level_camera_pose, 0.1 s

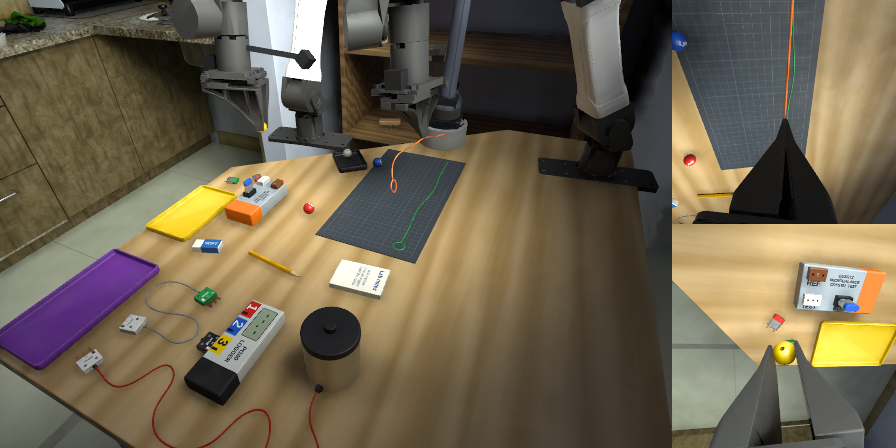R -147 289 693, -7 99 -14, -14 -15 -98, 19. L 137 295 642, 6 98 -17, 77 -15 -62, 0. Camera 411, -3 60 80, 100 4 0
R463572423493599486486485402019 L534574411506598483577485438000

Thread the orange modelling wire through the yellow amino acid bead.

R464570421492598482500482402014 L535573409503597476571481432000
